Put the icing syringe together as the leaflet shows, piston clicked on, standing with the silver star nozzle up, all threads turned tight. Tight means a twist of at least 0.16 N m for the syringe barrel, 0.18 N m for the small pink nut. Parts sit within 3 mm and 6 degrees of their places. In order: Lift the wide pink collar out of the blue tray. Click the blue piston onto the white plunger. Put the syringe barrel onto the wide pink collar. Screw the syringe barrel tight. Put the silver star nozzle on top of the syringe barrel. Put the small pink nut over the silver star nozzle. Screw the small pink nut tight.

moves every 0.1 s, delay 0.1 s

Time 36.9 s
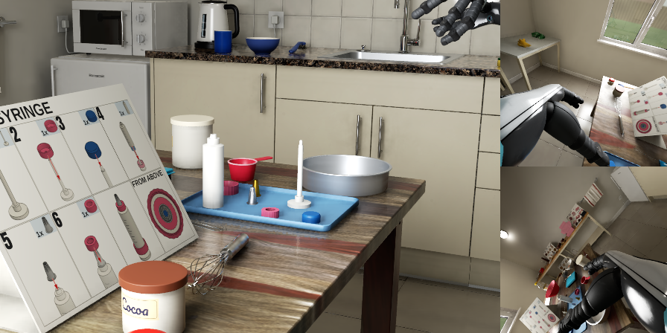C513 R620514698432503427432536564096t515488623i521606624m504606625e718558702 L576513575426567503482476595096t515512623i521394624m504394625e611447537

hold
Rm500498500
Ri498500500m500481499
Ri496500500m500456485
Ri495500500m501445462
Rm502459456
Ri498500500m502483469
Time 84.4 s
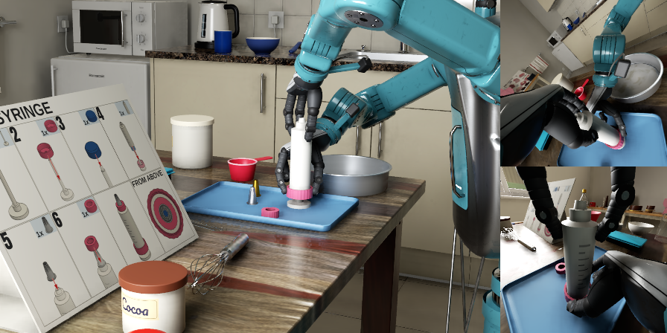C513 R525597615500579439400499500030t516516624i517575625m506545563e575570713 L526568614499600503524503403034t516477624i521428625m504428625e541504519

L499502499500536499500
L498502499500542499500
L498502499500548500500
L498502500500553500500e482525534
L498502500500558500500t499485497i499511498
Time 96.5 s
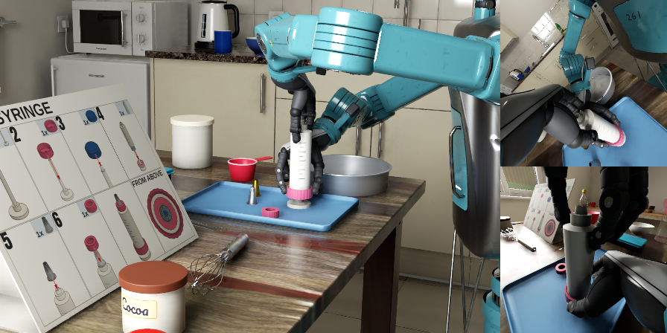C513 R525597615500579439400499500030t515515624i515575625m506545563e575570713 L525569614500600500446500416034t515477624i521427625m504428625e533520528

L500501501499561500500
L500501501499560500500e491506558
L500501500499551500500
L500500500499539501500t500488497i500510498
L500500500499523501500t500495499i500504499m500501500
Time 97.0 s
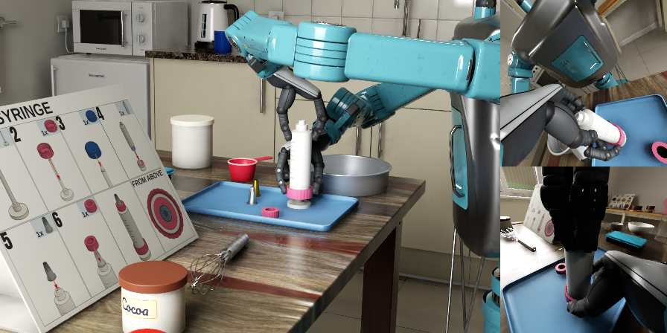C513 R525597615500579439400499500030t515515624i515575625m506545563e575570713 L525569614501600501400501493034t515477624i521427625m504428625e529524553

L500500500499510501500t500501500i500499500m500499500
Lt500501500
Lt500501500i500498500m500498500
Lt500502500i500498500m500498500
L500501500499499500500t500505500i500496500m500495500
L500501500500490500500t500508500i500494500m500494500
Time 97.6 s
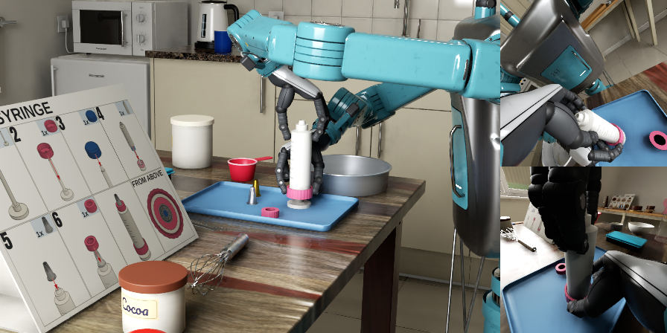C513 R525597615500579439400499499030t515515624i515575625m506545563e575570713 L525569614500600500400500502040t515480624i521424625m504425625e529524555

L500500500500478500500t500506500i500497500e500497480
L499500499500462500500
L499500499500449500500e504495452
L499500499501441500500
L500499499501439500500e514487444
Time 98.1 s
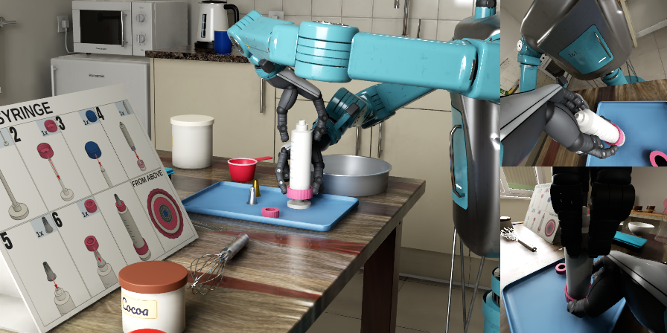C513 R525597615500579439400499499030t515515624i515575625m506545563e575570713 L525570614499600499411499454051t515486624i521420625m504420625e529523542

L500499500501441500500
L500499500501443500500e519471463
L500500500501449500500e519462476
L501499500502457500500
L501499500501462500500
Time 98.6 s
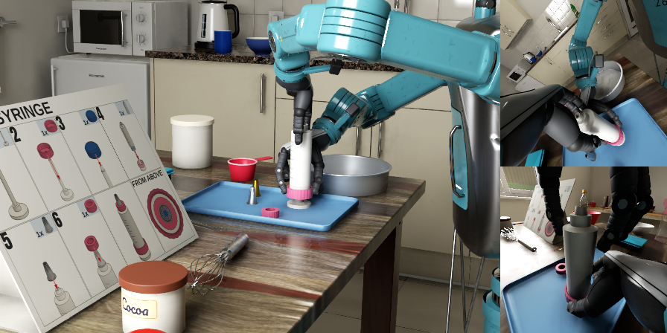C513 R525597615500579439400499499030t515515624i515575625m506545563e575570713 L525570614500600499492499400051t515486624i521420625m504420625e537511522

L500500500501463500500
L500500500500463500500e506479508
L500500500500463500500e496502506
L500500501500461500500e487518509
L499500501501453500500
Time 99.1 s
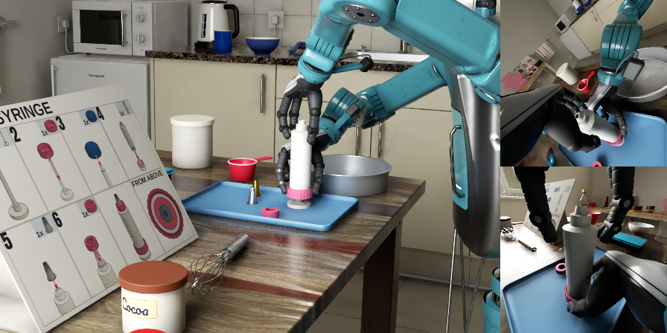C513 R525597615500579439400499499030t515515624i515575625m506545563e575570713 L525570613500600499561499421051t515486624i521420625m504420625e539502525

L499500501501445501500
L500500501500440501500
L500500501500439500500e495488560
L500500500500439500500
L500500500499441500500t500496500i500503500m501502500e503493555
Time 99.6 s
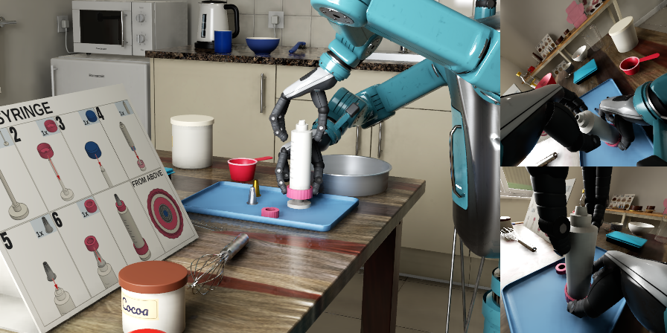C513 R525597615500579439400499499030t515515624i515575625m506545563e575570713 L525569614500600501600500508051t515486624i521420625m504420625e536499550

L500501500499451500500t500490500i500508500m501508500
L500500500499464500500t500487500i500512500m500511500
L500501500499480500500t500497500i500505500m500505500
L500500500t501498499i499499499m500497500
Lt503491498i499502499m500497500
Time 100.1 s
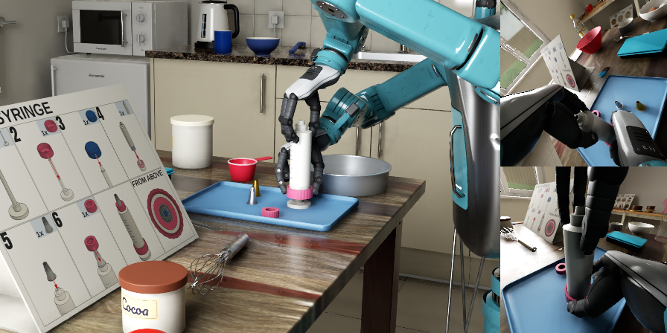C513 R525597615500579439400499499030t515515624i515575625m506545563e575570713 L525569614499600500574501567037t513480625i522428626m504428625e537499563

Lt503485497i499506498m500500499
Lt502487497i500508498
L499500500500506500500t502486497i500511498m500505499e502495497
L499500500500518500500
L499500500500533500500i499511498
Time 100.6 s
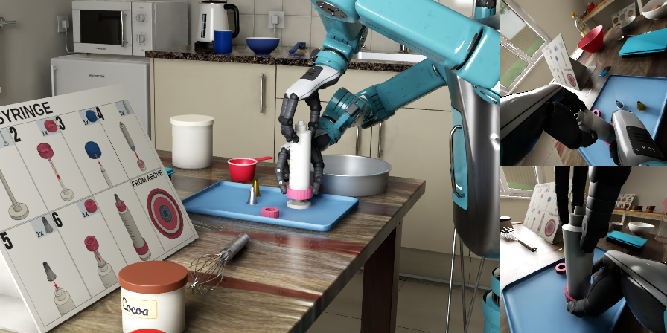C513 R525597615500579439400499499030t515515624i515575625m506545563e575570713 L525569614499600500578501562035t515477624i521427625m504428624e537497561

L499500499500548499500t501486497
L499500499500557499500e499502449
L500500499500560500500
L500500500500560500500e504510439
L500501500500560499500
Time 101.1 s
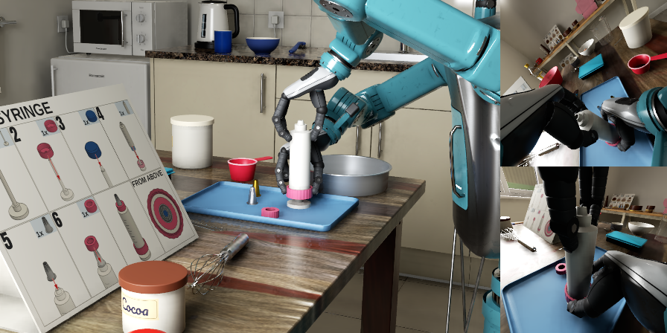C513 R525597615500579439400499500030t515515624i515575625m506545563e575570713 L525570614500600499597500477034t515478624i521427625m504429624e537499537

L499500500500556499500e509512453
L499500499501549500500e509509465
L499500500501543500500
L499500500501540499500
L498500500501539499500t499486497i500511498e497516492
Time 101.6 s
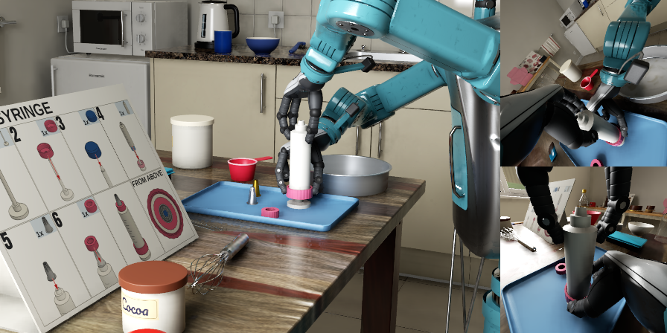C513 R525597615500579439400499500030t515515624i515575625m506545563e575570713 L525570614499600499543499410034t516478624i521427625m504429624e540505521

L499500500500539499500
L499500501500540499500
L499500501500544499500e486529514
L499500501500548499500
L500500501500554499500
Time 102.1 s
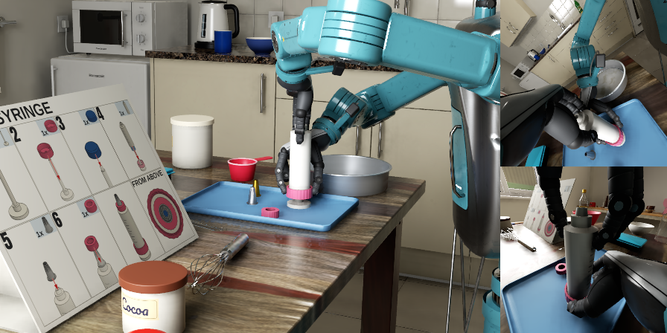C513 R525597615500579439400499500030t515515624i515575625m506545563e575570713 L525570614499600499472499404034t515477624i521427625m504428624e534518525

L500501501500558499500e484517546
L500500501499561500500
L500500501499561500500
L500500501499552499500e496503550
L500500500499539499500t499488497i500509498
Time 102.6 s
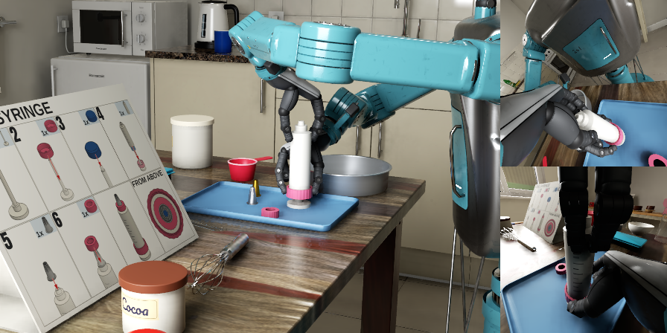C513 R525597615500579439400499500030t515515624i515575625m506545563e575570713 L525570614500600500403500474034t515477624i521427625m504428624e529524550

L500500500499523500500t500495499i500504499m500501499
Lt501500500i500499500m500499500
Lt501501500
Lt500502500i500498500m500498500
Lt500502500i500498500m500498500
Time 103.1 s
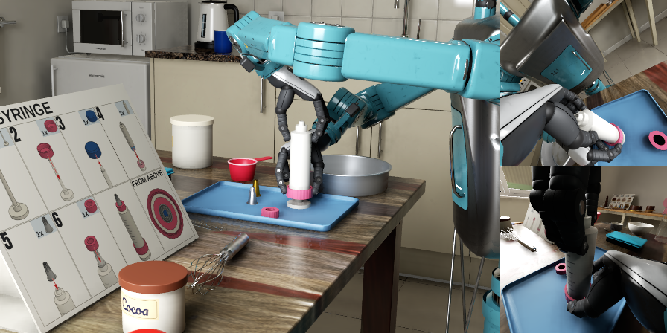C513 R525597615500579439400499500030t515515624i515575625m506545563e575570713 L525570614500600500400500502039t515479624i522424625m504426624e529524555

Lt500505500i500496500m500495500
L500500500500501500500t500507500i500495500m500494500
hold
Li500499500m500498500
L500500500500495500500m500499501
L500500500500485500500
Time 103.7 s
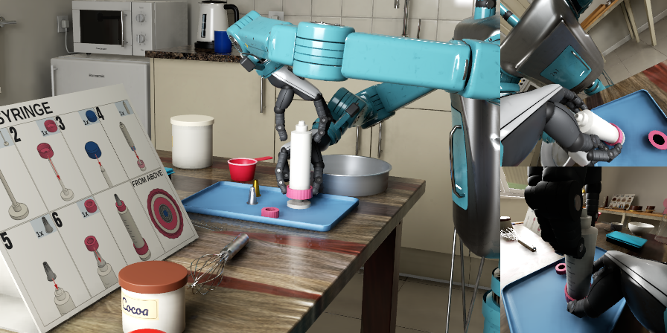C513 R525597615500579439400499499030t515515624i515575625m506545563e575570713 L525570614500600500400500502051t515486624i522420625m504420625e529524555

L500500500500472500500e500498475
L500501499500458500500
L500500499500448500500e506495449
L499500499501444500500
L499499500501443500500e514487449
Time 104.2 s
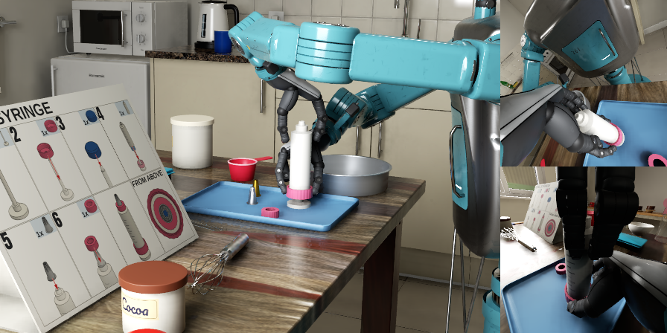C513 R525597615500579439400499499030t515515624i515575625m506545563e575570713 L525570614499600499420499440051t515486624i522420625m504419625e531522535

L500500500501443500500
L501499500501446500500e518471466
L501499500502452500500e518462479
L500499500502458500500
L500500500501461500500
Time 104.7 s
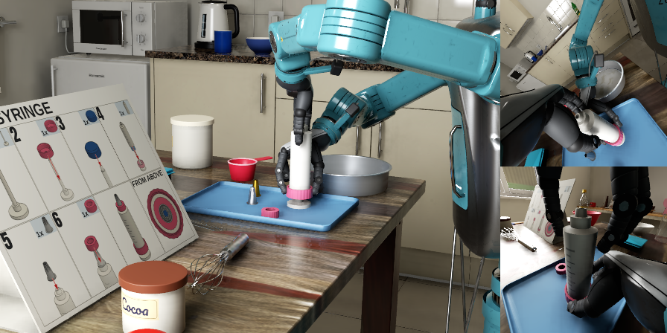C513 R525597615500579439400499499030t515515624i515575625m506545563e575570713 L525570614499600499501499400051t515486624i522420625m504419625e539507521

L501500500500463500500e510470506
L501500500500464500500e503487506
L500501500500460500500e493507507
L499501500501452500500e488511519
L499499501501446500500
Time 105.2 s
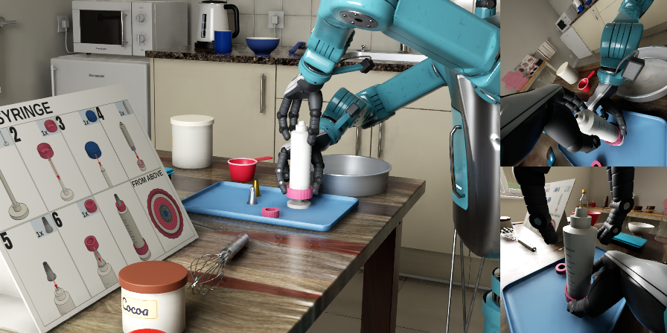C513 R525597615500579439400499499030t515515624i515575625m506545563e575570713 L525570613500600499564499423051t515486624i522420625m504419625e539502526

L499499501501444501500
L499499501500443501500e494486556
L500500500500443500500
L500500500499443500500e500493557
L500501500499443500500
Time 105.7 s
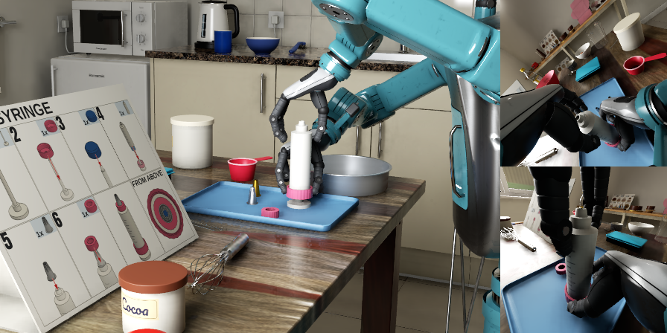C513 R525597615500579439400499499030t515515624i515575625m506545563e575570713 L525570614500600501599500512051t515486624i522420625m504419625e536498551

L500500501499442500500
L501500500499443500500e506501542
L501500500499448500500t501495500i500504500m500505500e509496534
L500500501500458500500t501490500i500510500m500510500e503505523
L499500501500471500500t500488500i500512500m500512500e496514509
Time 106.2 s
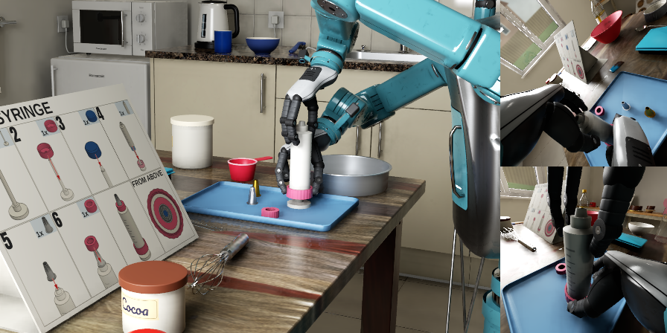C513 R525597615500579439400499499030t515515624i515575625m506545563e575570713 L525570614499600500546501589047t515484624i522422625m504422625e538499570

L500501500500486500500t500498500i500501500m500501500
L500501500t501494499i499501499m500499499
Lt502488497i499505498m500500498
Lt502486497i499508498m500503498
Lt502486497i500510498m500505499
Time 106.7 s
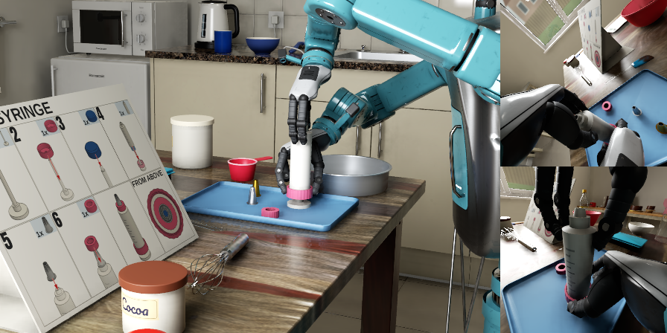C513 R525597615500579439400499499030t515515624i515575625m506545563e575570713 L525570614499600500528500596036t515478624i521427625m504427625e537502571

Lt502485497i499511498m501506499
L500500500500509500500t503480495i499515497m501507499e503492497
L500500500500521500500t503479495e505486494
L500500500500537500500t502477494i499515497m500507498
L499500500500549500500e501486474
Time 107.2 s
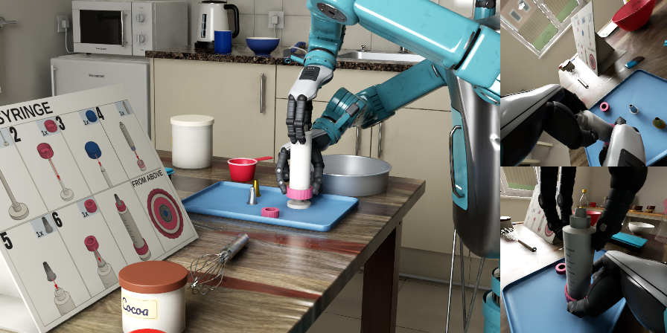C513 R525597615500579439400499499030t515515624i515575625m506545563e575570713 L525570614499600500547500588034t516478624i521428625m504429625e539498568

L500501499500556499500
L500501499500558500500
L500501500500558500500
L500501500500558500500
L500501499500558499500
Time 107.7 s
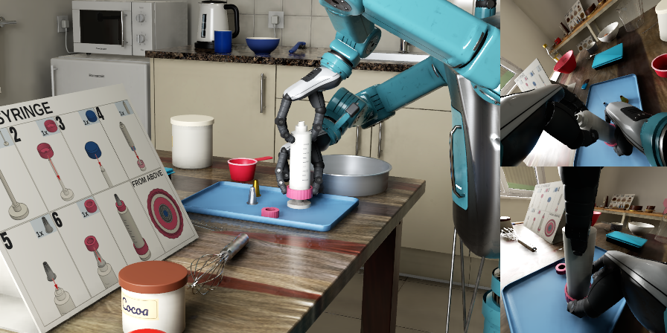C513 R525597615500579439400499499030t515515624i515575625m506545563e575570713 L525570614500600500598501518034t516477624i521428625m504429625e538495552

L500501499500557499500e504514442
L499501499500554500500
L499501499500550500500t499478494
L499501499500546499500
L499501499500543498500
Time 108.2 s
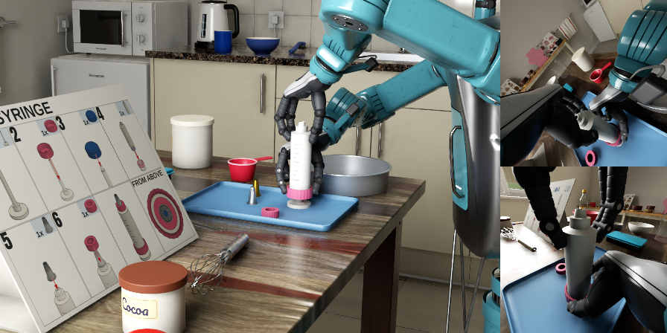C513 R525597615500579439400499500030t515515624i515575625m506545563e575570713 L525570614499600499569500428034t516477624i521428625m504429625e539502526

L498501500501541499500
L498500500501540499500e493531493
L498500500500542499500e488544499
L498501500500544499500e485552510
L499501500500544499500
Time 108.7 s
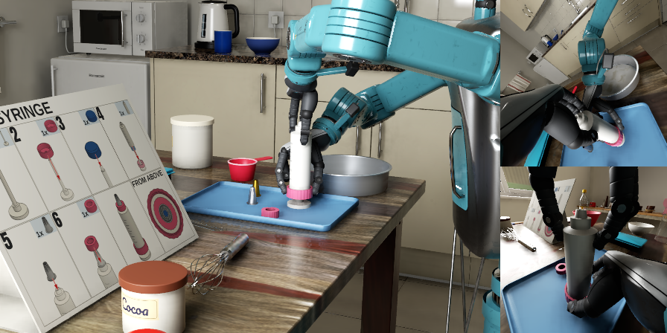C513 R525597615500579439400499500030t515515624i515575625m506545563e575570713 L525570614498600500501500400034t516477624i521428625m503429625e537516520

L499501500499542498500
L499500500499538499500
L499500500499532499500
L500500500499526499500
Rt498527494i504475493 L500500500500522499500t497478494i501516496m501506499
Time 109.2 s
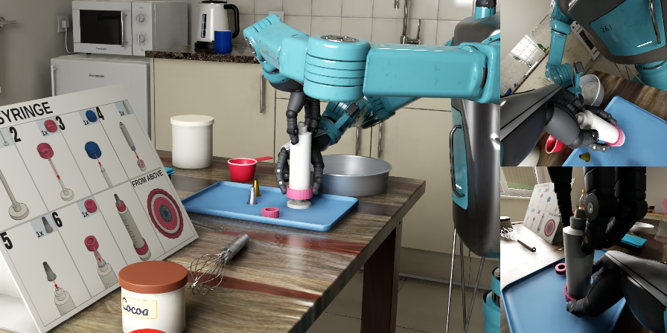C513 R525597615499579439400499500030t516515625i515575625m506545563e575570713 L525570613499600500433500426033t518477624i520428625m503429625e531529533

L500500500500519500500
L500500500499515500500t495478494
Rt497529493i503474493 L500501501499509500500
Rt497530492i503473492 L500501500
L500500500500502500500t493479494
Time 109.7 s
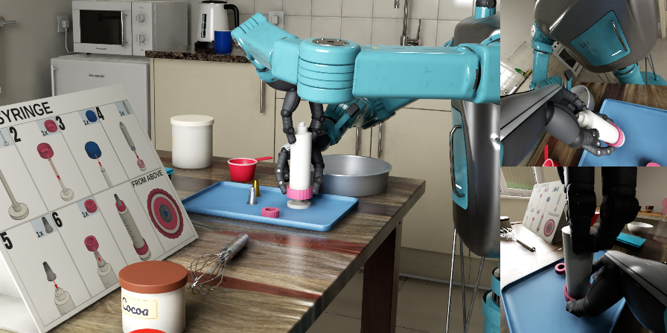C513 R525597615499579439400499500030t517515625i515574625m506545563e575570713 L525570614500600500417500444033t519477624i522428625m503429625e530530539

hold
Rt496529493i504473493
Lt495487497i499509498m501503499
Rt496527494i504475494 Lt499498500i500502500m500501500
Rt495526494i503476494 Lt500501500i500499500m500499500
